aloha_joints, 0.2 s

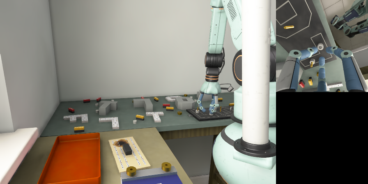R joints 41 22 138 19 15 -151, 226 -215 44, 0 0 -100, -5 100 0, 27, tips 0 -22 146, 18 10 146, -18 10 146. Torso joints 280. Base. Camera -205 687 381, 70 -66 -25, -69 -73 0
[0.708, 0.380, 2.407, 0.327, 0.269, -2.636, 0.19, 0.000, -0.022, 0.146, 0.018, 0.010, 0.146, -0.018, 0.010, 0.146, 0.280, 0.000, 0.000, 0.000]

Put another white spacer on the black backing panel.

[0.583, 0.354, 2.402, 0.259, 0.286, -2.479, 0.35, 0.000, -0.034, 0.146, 0.029, 0.017, 0.146, -0.027, 0.016, 0.146, 0.280, 0.000, 0.000, 0.000]
